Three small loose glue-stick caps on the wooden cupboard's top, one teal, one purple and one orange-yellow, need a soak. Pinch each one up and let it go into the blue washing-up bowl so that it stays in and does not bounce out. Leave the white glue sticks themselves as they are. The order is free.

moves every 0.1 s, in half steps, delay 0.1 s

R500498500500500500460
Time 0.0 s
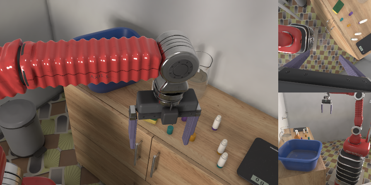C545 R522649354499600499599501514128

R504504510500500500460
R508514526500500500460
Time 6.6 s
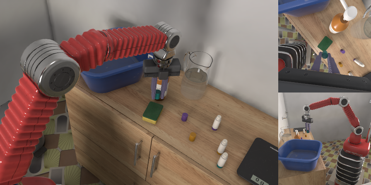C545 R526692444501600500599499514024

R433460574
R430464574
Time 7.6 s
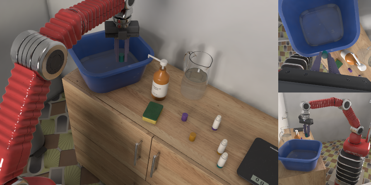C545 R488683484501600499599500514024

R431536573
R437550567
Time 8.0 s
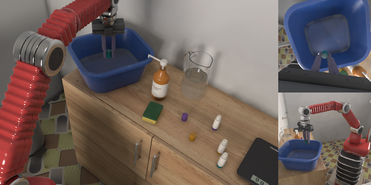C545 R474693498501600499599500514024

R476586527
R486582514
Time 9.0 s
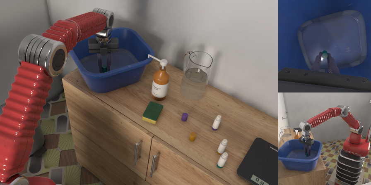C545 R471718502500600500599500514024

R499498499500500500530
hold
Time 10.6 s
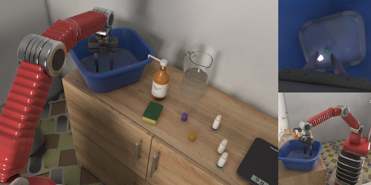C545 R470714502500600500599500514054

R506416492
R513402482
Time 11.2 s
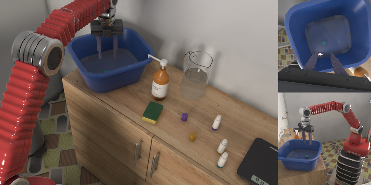C545 R478687493500600500599500514054

R565456423
R570470420
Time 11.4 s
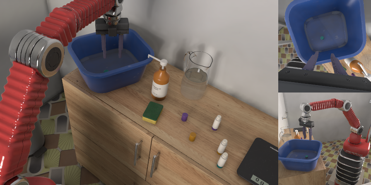C545 R485683485500600500599500514054

R573478418
R576486418
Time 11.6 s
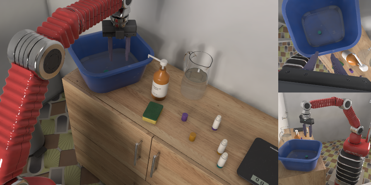C545 R493680476500600500599500514054

R577492419
R577498422
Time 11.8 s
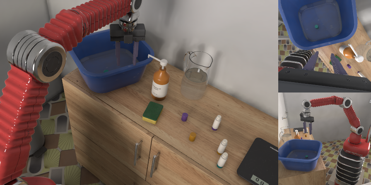C545 R501680468500600500599500514054

R579504423
R580508425
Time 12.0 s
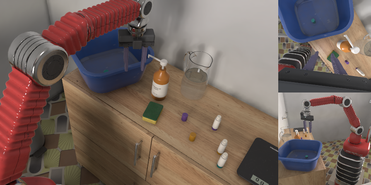C545 R509680460499600500599500514054

R582512426
R582514426
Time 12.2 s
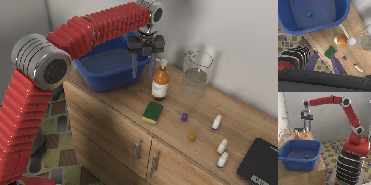C545 R518682452499600500599501514054

R583518428
R583522430
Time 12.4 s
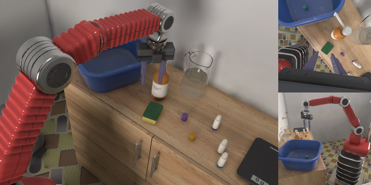C545 R527684445499600500599501514054

R584524432
R583528433
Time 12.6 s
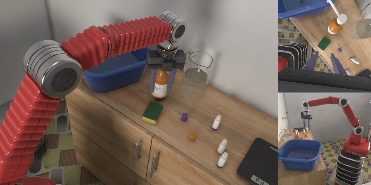C545 R535686438499600500599501514054

R584532435
R584534438
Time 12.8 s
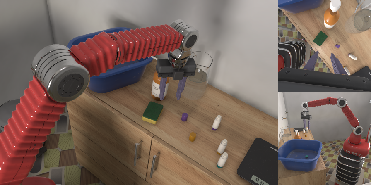C545 R544690431499600500599501514054

R584538440
R581544446
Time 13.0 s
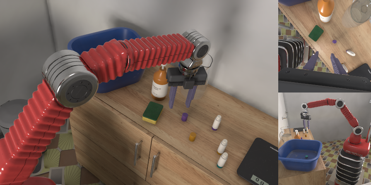C545 R553694425499600500599501514054

R576548452
R559550463
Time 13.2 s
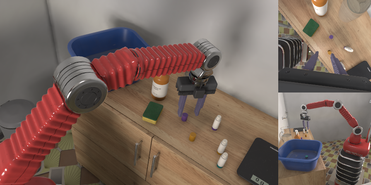C545 R560698421499600500599501514054

R541548474
R524538488
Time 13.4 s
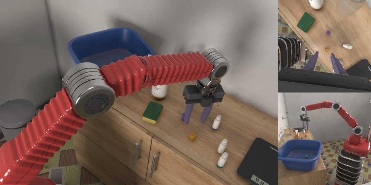C545 R566705417499600500599501514054

R510528496
R501512499
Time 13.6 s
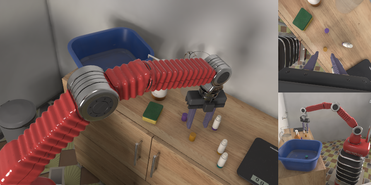C545 R567708417499600500599501514054

R499504499
R500498500
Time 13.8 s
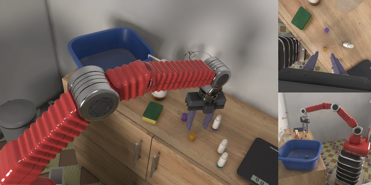C545 R567709416499600500599501514054

hold
R500500500
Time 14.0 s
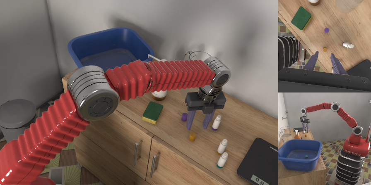C545 R567709416500600500599500514054

R499520501
R500542503
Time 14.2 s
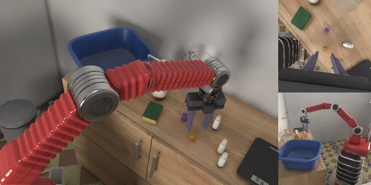C545 R567709416500600500599500514054

R500562503
R501566501500500497500
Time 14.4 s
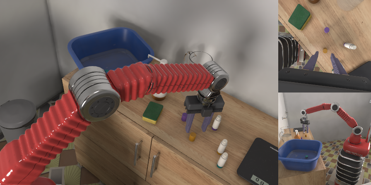C545 R567717417499600500599501514054

R500562500
R500550500
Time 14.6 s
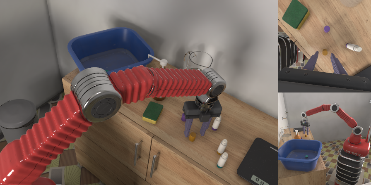C545 R567724417500600500599500514054

R500534500
R500518500
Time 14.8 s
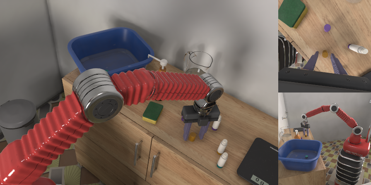C545 R567728417500600500599500514054

R500508500
hold
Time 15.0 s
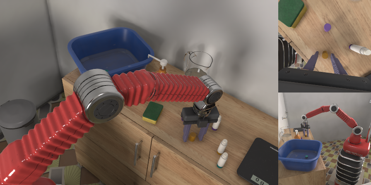C545 R567729417501600500599499514054

hold
hold
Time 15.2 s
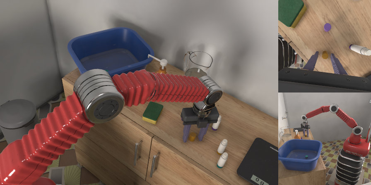C545 R567729417501600500599499514054

R500498500500500500460
R500498500500500500460
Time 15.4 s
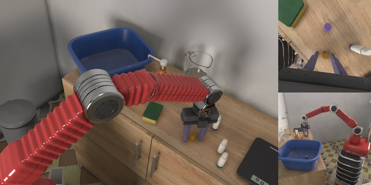C545 R567729417501600500599499514054

R500498500500500500460
hold
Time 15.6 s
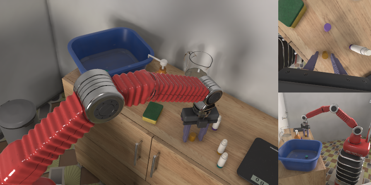C545 R567730417501600500599499514053

hold
R500496500500500500460
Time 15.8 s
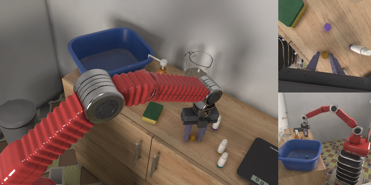C545 R567730417501600500599499514035

R500496500500500500465
hold
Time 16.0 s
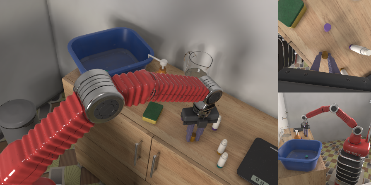C545 R567729417501600500599499514024

hold
hold
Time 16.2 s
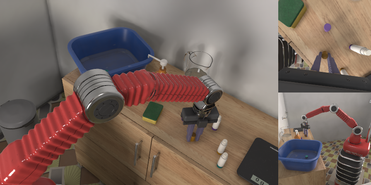C545 R567729417501600500599499514024

hold
hold
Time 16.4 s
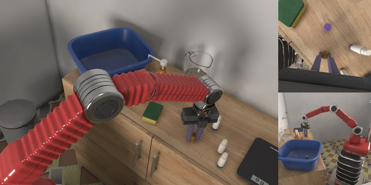C545 R567729417501600500599499514024

R499482499
R497462500
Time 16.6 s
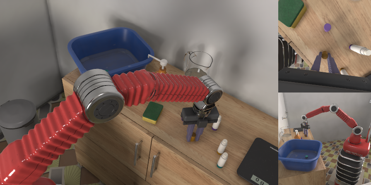C545 R567729417501600500599499514024

R494438506
R487426513
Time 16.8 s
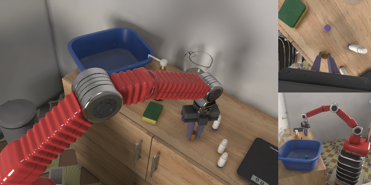C545 R567722417501600500599499514024

R473414524
R457410536
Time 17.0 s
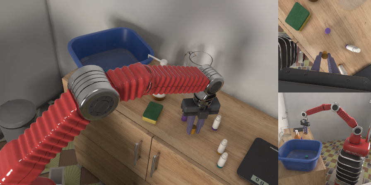C545 R565716419501600500599499514024

R443418550
R433430557500500503500
